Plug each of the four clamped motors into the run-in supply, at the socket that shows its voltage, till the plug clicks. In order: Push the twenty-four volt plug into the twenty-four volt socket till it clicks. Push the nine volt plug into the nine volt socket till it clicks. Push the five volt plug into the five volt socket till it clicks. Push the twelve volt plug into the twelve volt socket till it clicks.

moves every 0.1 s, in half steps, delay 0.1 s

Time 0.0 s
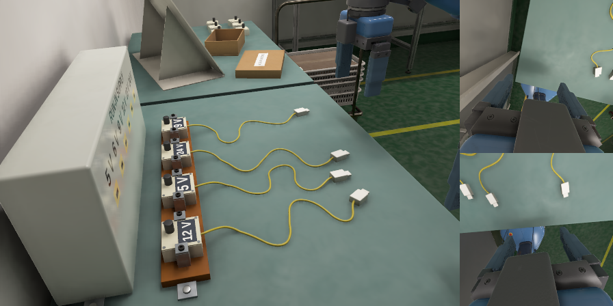C533 R559569415500600500476500597094e634535428 L562569314500600500476500597094e639529322

hold
B502499502
B507496507
B513491513
B519487519
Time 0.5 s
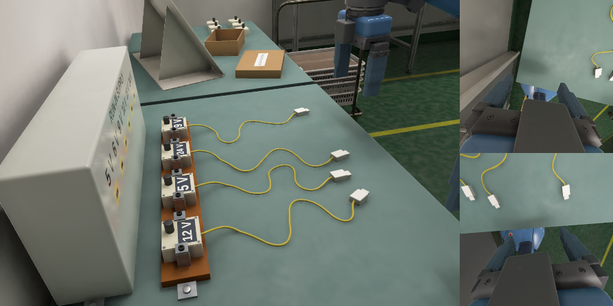C533 R557569414500600500475500597094e632535428 L561569313500600500475500597094e638529322

B525484524
L494502502 B530482528
B533480531
B534479534
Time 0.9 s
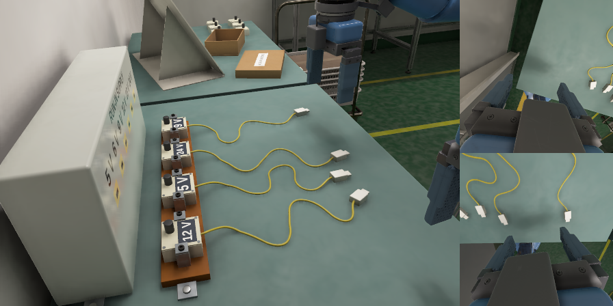C533 R541569409500600500467500594094e618535428 L554569308500600500467500594094e631529323

B534479534
B532480533
B530481530
B526483526
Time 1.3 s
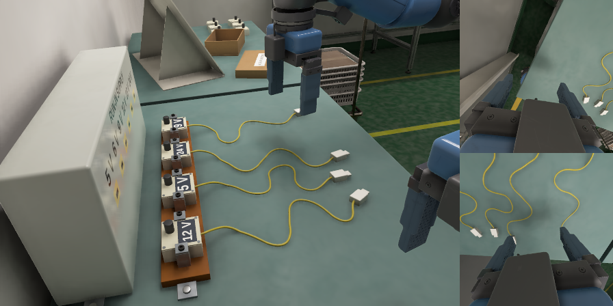C533 R523569400500600500458500591094e596534427 L545569301500600500458500591094e620529324

B522486521
B516490516
B510494510
hold
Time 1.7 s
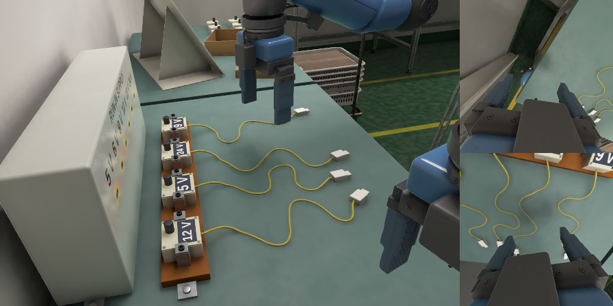C533 R511570394500600500452500588094e582534425 L540569296500600500452500588094e613529324

hold
hold
hold
hold
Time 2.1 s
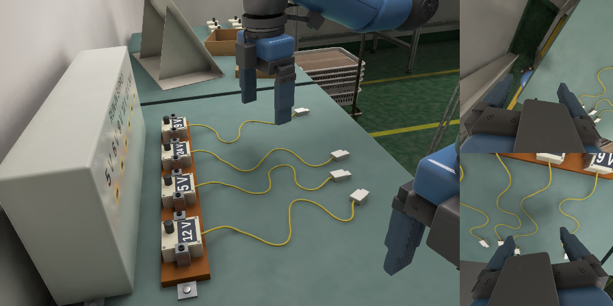C533 R512569393500600500452500588094e581534425 L541569296500600500452500588094e613529323

hold
hold
hold
hold
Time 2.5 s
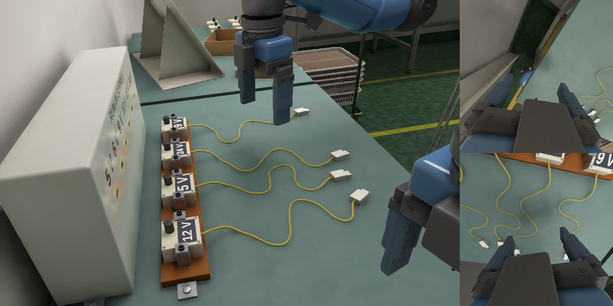C533 R511569393500600500452500588094e581535425 L540569296500600500452500588094e613529323

hold
R502502500500496500500
R500508500500490500497
R500514500500476500500
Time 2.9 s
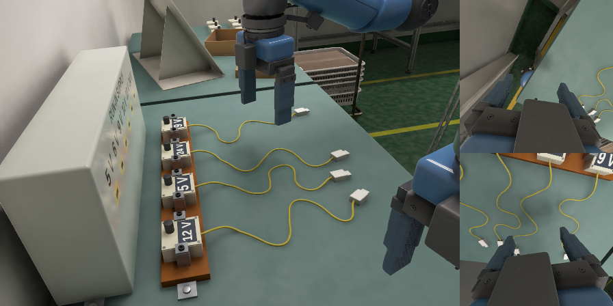C533 R512570393500600500450500587094e581535425 L540569296500600500452500588094e613529323

R502520499500460500490
R511524497500438500500
R520526495500418500482
R529526493500404500500
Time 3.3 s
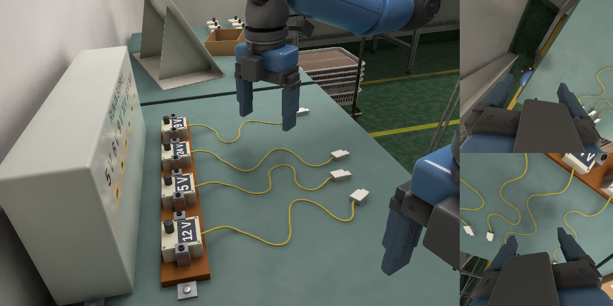C533 R513574393500600500422500562077e583535425 L540569296500600500452500588094e613529323

R533524490500396500492
R538520489500394502500
R540518489500394500491
R540510489500394500500
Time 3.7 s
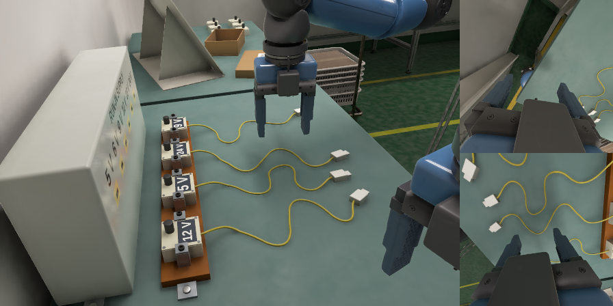C533 R521580391500600500401500489061e589535428 L540569296500600500452500588094e613529323

R538502489498394500492
R540500489500392500500
R540500489500394500493
R540500489500394500500
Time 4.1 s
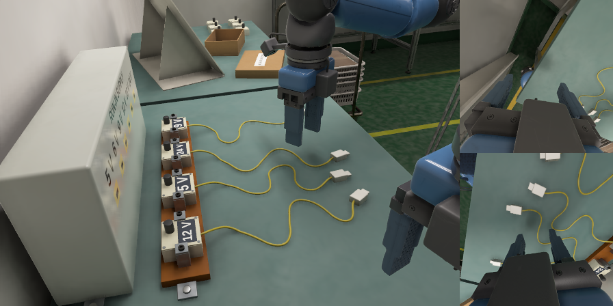C533 R530580388500600500440500420045e595535431 L540569296500600500452500588094e613529323

R540500487500394500500
R540500489500400500500
R535498490500412498500
R529498493500430498500
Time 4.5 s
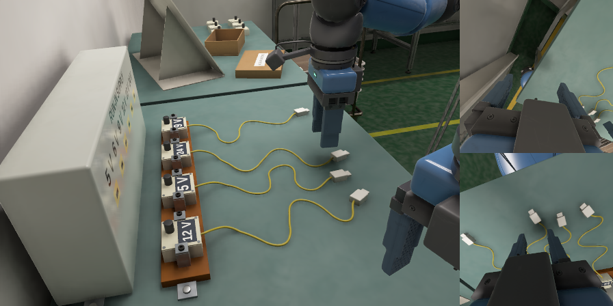C533 R538580386500600500512500401044e599535435 L540569296500600500452500588094e613529323

R522500493500450500497
R514500495498470500497
R504500499498486500497
R502500500500496500497
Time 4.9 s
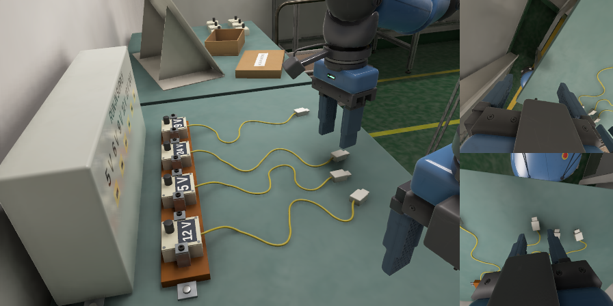C533 R542580384500600500544500410043e600534438 L540569296500600500452500588094e613529323

hold
hold
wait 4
R500504500500502498489
R502508500501502496500
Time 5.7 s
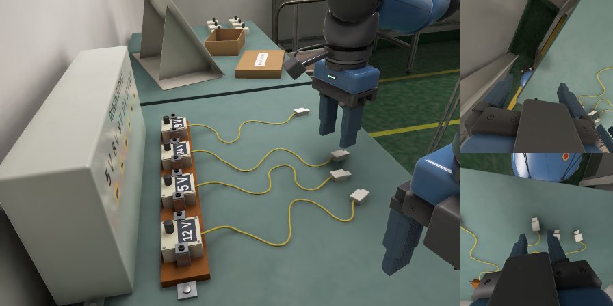C533 R542580384500600500544500410041e600534438 L540569296500600500452500588094e613529323

R502516500504504493500
R503524503504506491500
R503528503504504491500
R504528501504504491500
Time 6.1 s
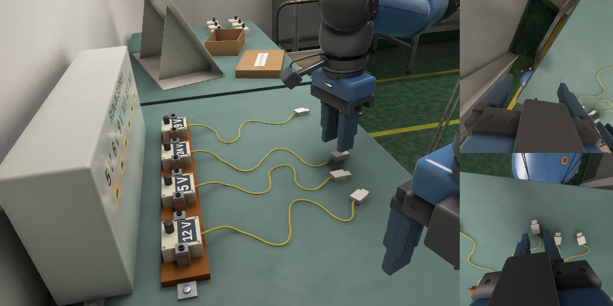C533 R543584385505600502542500409030e599535436 L540569296500600500452500588094e613529323

R502526500504502493500
R502524500501500494500
R502520500
R500512500
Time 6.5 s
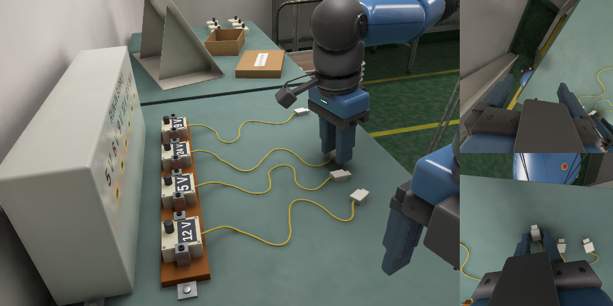C533 R543590385511599505540500409030e597535434 L540569296500600500452500588094e613529323

R500506500
R500506500
hold
hold
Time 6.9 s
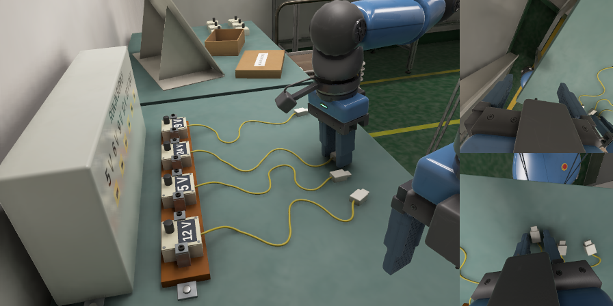C533 R543591385511599505540500408030e597535434 L540569296500600500452500588094e613529323

R500502500
R500498500500500500470
hold
hold
hold
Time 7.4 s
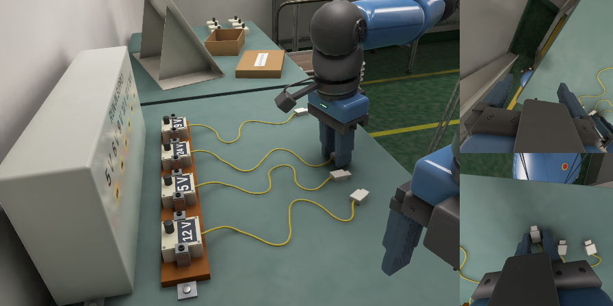C533 R543591385511599505540500408020e597535434 L540569296500600500452500588094e613529323

hold
hold
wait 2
R500496502
R500490502
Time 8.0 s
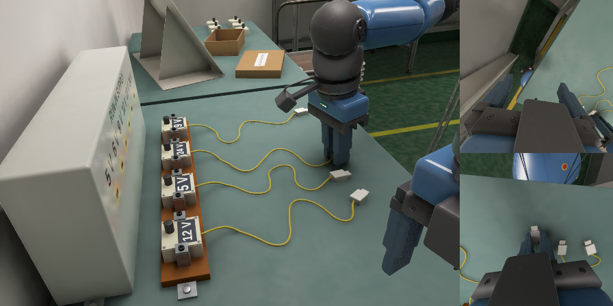C533 R543591385511599505540500408017e597535434 L540569296500600500452500588094e613529323

R500484500499500504500
R498478500496502507500
R491476502496510509500
R484474506498520510500
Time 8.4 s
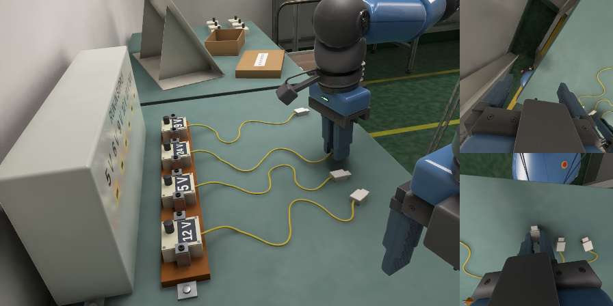C533 R543588385508600503540500408017e598535435 L540569296500600500452500588094e613529323

R470472511498536510500
R454474518498556510500
R438476524499576506500
R429476528501590502500
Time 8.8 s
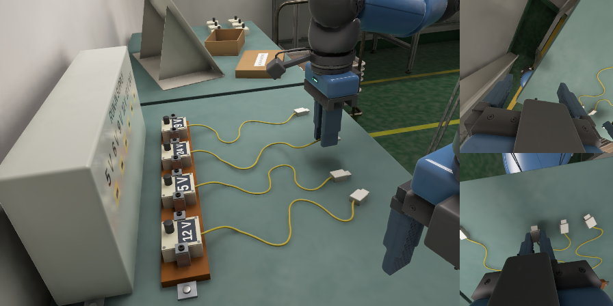C533 R537582387501600500513500401017e599535435 L540569296500600500452500588094e613529323

R421474530502600500500
R418474531502604500500
R416474531500606500500
R416474531500606500500
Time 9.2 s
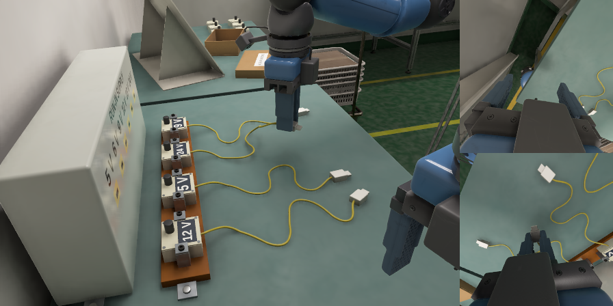C533 R520576394500600500443500418017e589535429 L540569296500600500452500588094e613529323

R418474531502606500500
R418474531502606500500
R417474529500606502500
R417476529498606501500
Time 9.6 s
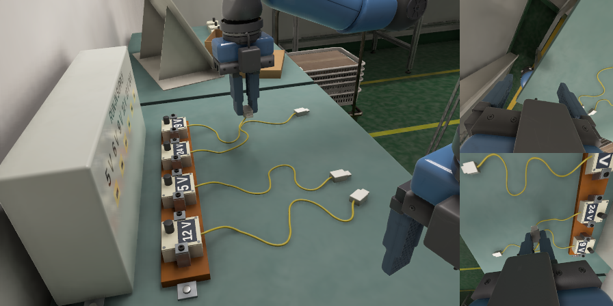C533 R501571401500600500401500484017e575533424 L540569296500600500452500588094e613529323

R417478529495606503500
R415480528493606504500
R417484527492602506500
R421490522494596507500
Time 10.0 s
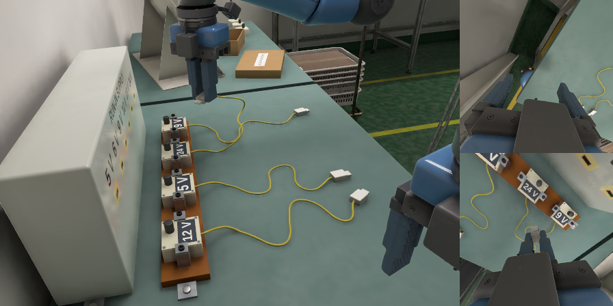C533 R483566407498600497420500561017e560529423 L540569296500600500452500588094e613529323

R427494513496584507500
R437496505498568508500
R454498501498544508500
R469500499499526506500
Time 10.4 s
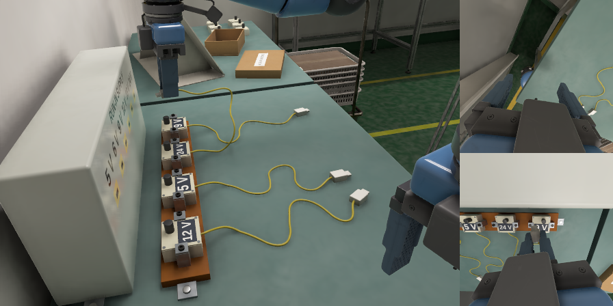C533 R466565410491600497472500596017e549524423 L540569296500600500452500588094e613529323

R482498498499512504500
R492498498500504502500
hold
hold
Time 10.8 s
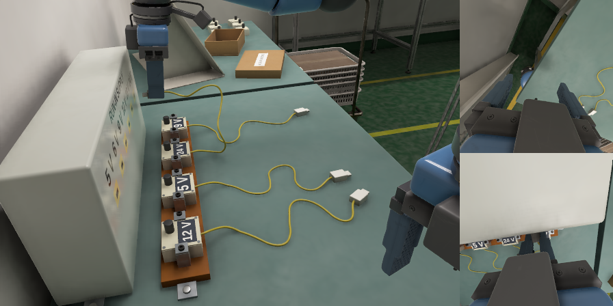C533 R462565410488599498484500599017e546523423 L540569296500600500452500588094e613529323

hold
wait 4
R497500503
R494500507500502500500
R486500505
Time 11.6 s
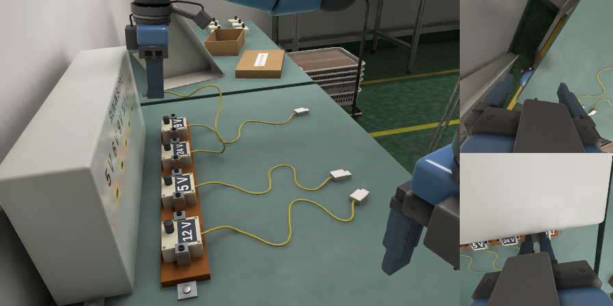C533 R461565410487599498484500599017e546523423 L540569296500600500452500588094e613529323

R481500502
R482500500
R482500498
R482498498
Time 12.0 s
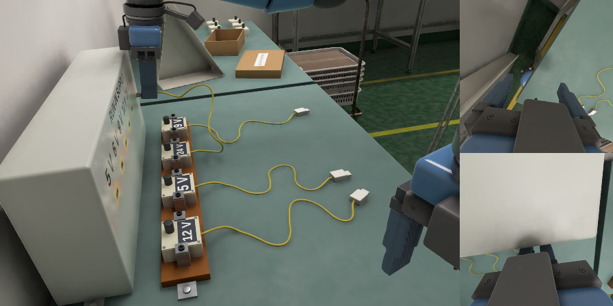C533 R458565411488599498485500599017e543521423 L540569296500600500452500588094e613529323

R482498498
R482498498
hold
R484500498
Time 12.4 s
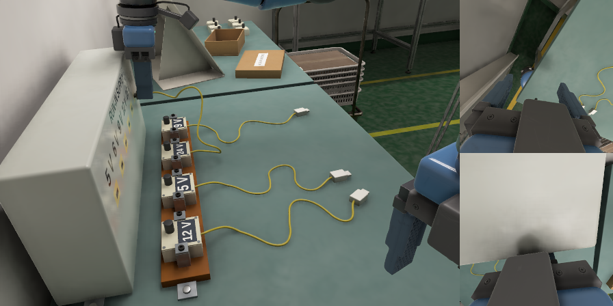C533 R456565410489599498485500599017e540519422 L541569296500600500452500588094e613529323

hold
hold
hold
hold
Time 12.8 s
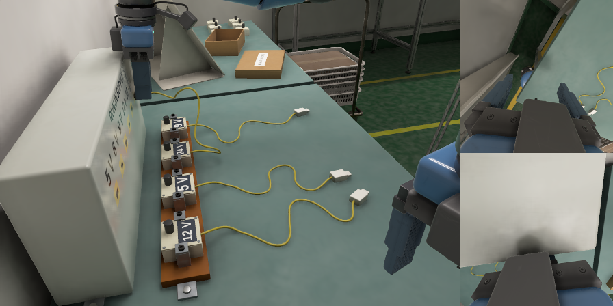C533 R456565410489599498485500599017e540519422 L541569296500600500452500588094e613529323

hold
R486500499
R482500498
R482500498
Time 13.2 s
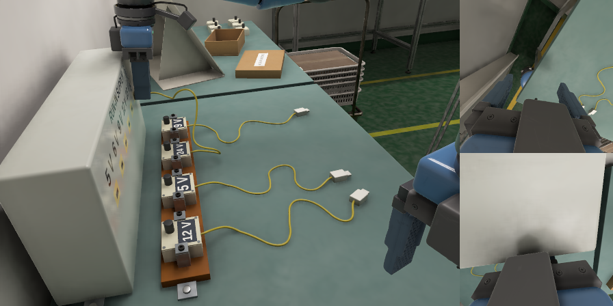C533 R455565410489599498485500599017e540519422 L541569296500600500452500588094e613529323

hold
R482500498
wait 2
R488500499
R494500501
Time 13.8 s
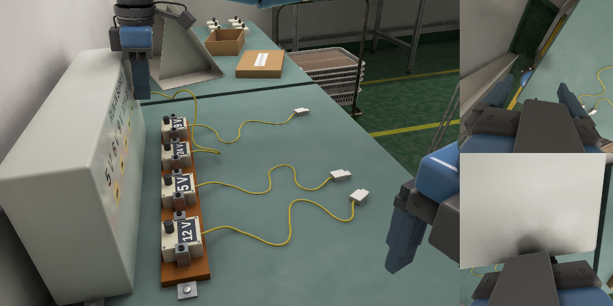C533 R455565410489599498485500599017e539518422 L541569296500600500452500588094e613529323

R498500500
R504500501
hold
hold
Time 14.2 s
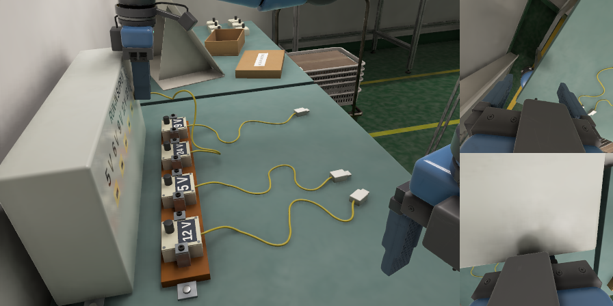C533 R455565410488599498485500599017e541520422 L540569296500600500452500588094e613529323

hold
hold
R504500501500500500514
hold
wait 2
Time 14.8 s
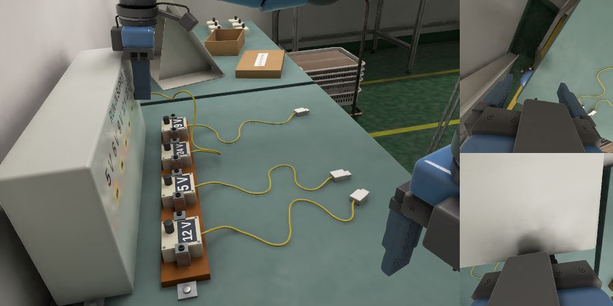C533 R455565410487599498485500599017e541520422 L540569296500600500452500588094e613529323

hold
hold
R500498500
hold
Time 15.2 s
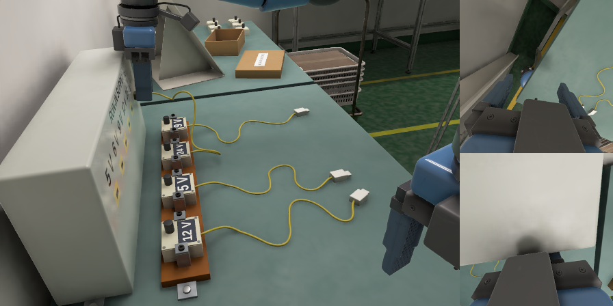C533 R456565410487599498485500599031e542520422 L540569296500600500452500588094e613529323

hold
hold
hold
R504496501
R508494500
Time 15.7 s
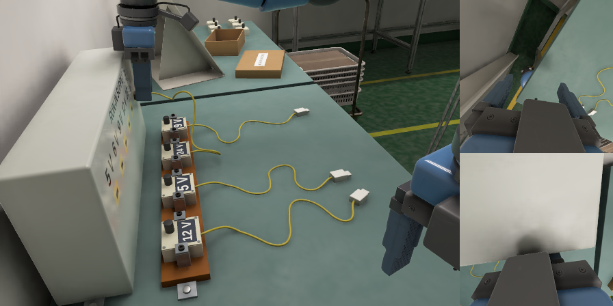C533 R456565410487599498485500599031e541520422 L540569296500600500452500588094e613529323

R516490502
R528486505500502500500
R545488509500512498500
R561490511501526496503
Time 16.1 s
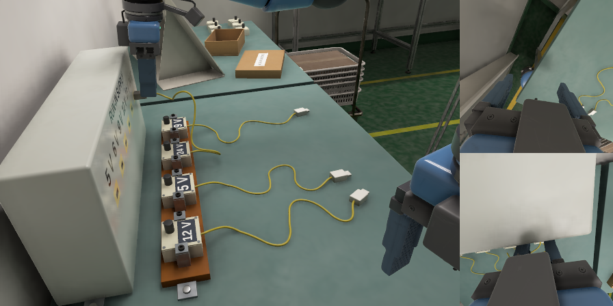C533 R459563411487599498486500599031e544522423 L540569296500600500452500588094e613529323

R575498514500548492500
R582508518498568491504
R585518521498586491500
R587524524496598491505
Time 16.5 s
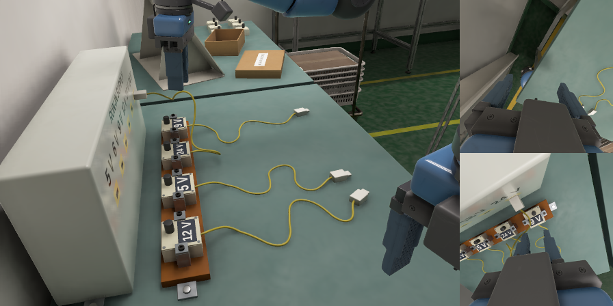C533 R475563414491600502520500598032e555528424 L540569296500600500452500588094e613529323

R588526526496604493500
R589528524493608494500
R587528524495608497500
R587528524497606497504
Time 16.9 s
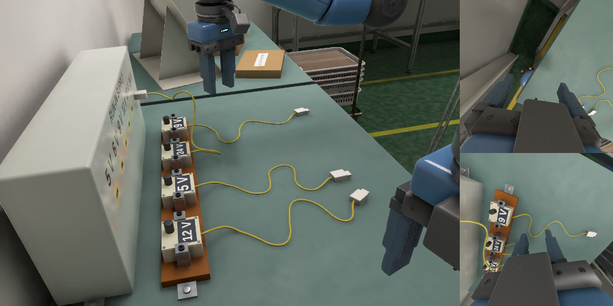C533 R494568419498600502583501556037e571533427 L540569296500600500452500588094e613529323

R587526524497606497500
R585528523498608500500
R585528523500606500500
R583526525502604499500
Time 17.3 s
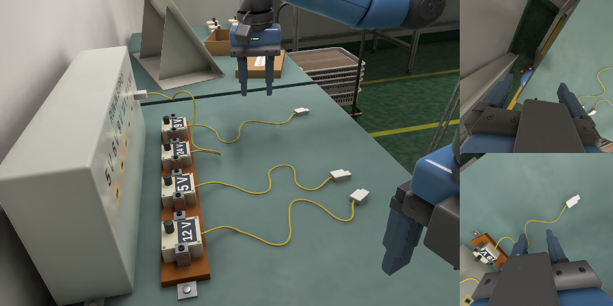C533 R513574424500600500598500478041e590535429 L540569296500600500452500588094e613529323

R573522522502596499500
R563518520503586497500
R548512514503564497500
R531506510501542496500
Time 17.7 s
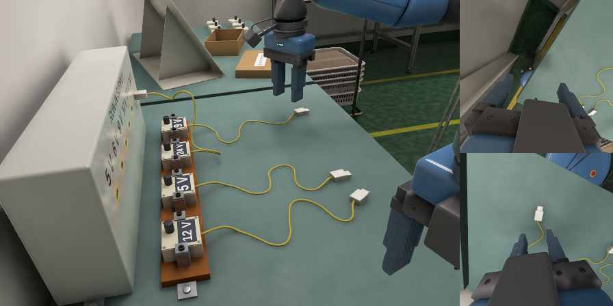C533 R529579429501600501559500419041e607534430 L540569296500600500452500588094e613529323

R513502505500522498500
R506500501500510498500
R502500500
R500500500
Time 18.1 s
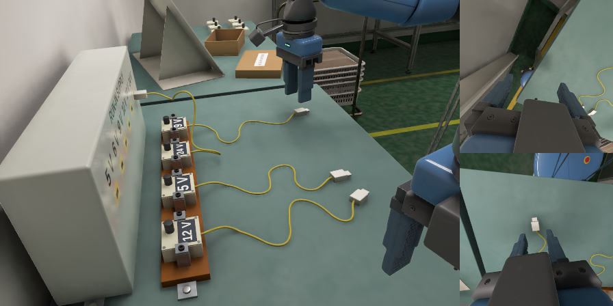C533 R534580430503600501540500408041e611533429 L540569296500600500452500588094e613529323

hold
hold
hold
R500504500500500498489
R501508502502504499500
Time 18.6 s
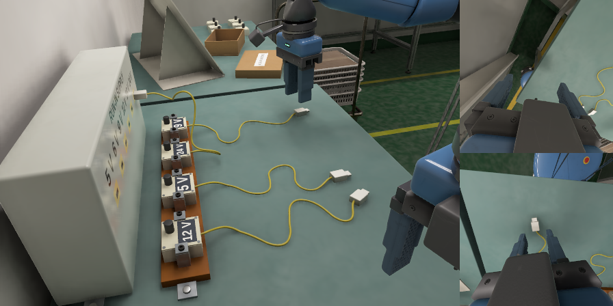C533 R534580430504600501540500408041e611533430 L540569296500600500452500588094e613529323

R503516503503506497500
R503524503504506493500
R501526502502506492500
R502526500501504494500
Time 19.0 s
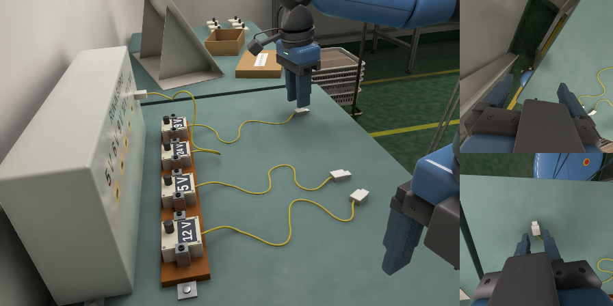C533 R534584431508600503536500407030e610533430 L540569296500600500452500588094e613529323

R502526500503502495500
R502526500
R500518500
R500508500
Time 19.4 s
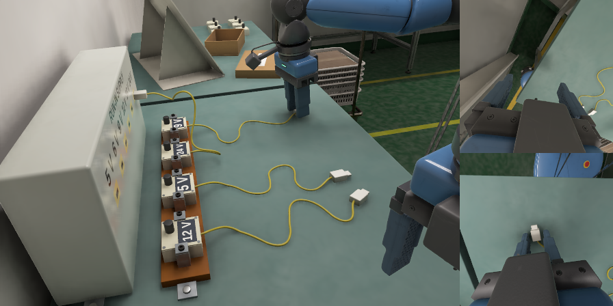C533 R535590431511599505535500406030e608534430 L540569296500600500452500588094e613529323

R500502500
hold
R502500500500500500470
hold
R500500500
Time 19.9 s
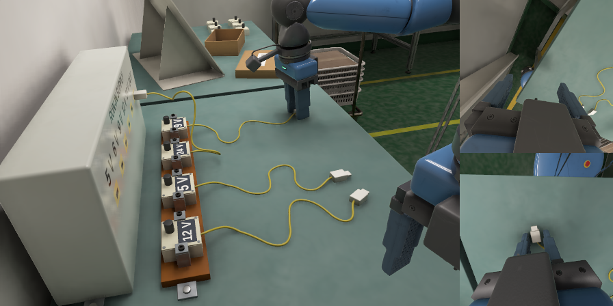C533 R535591431511599505535500406030e608534430 L540569296500600500452500588094e613529323

hold
hold
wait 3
R500496500
R500490500
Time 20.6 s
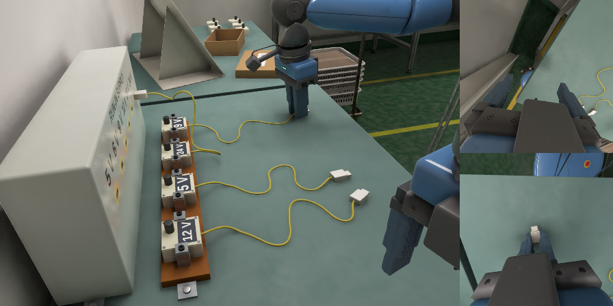C533 R535591431511599505535500406017e608534430 L540569296500600500452500588094e613529323

R498484500497500503500
R497480497496498507500
R490474489496488509500
R483472477496476509500
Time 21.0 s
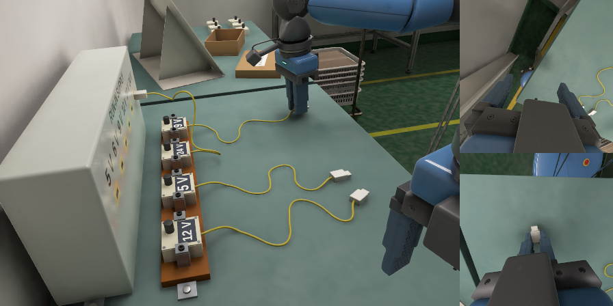C533 R534588431508600503535500406017e609534430 L540569296500600500452500588094e613529323

R467470459496454509500
R450468442494434509500
R437470429495414505500
R429472419498402501500
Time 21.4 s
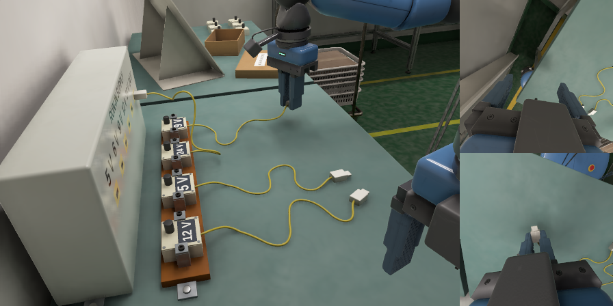C533 R527581422501600501564500423017e605534431 L540569296500600500452500588094e613529323

R425470413500396500500
R422470415500394500500
R424470415498394500500
R424470415498394500500
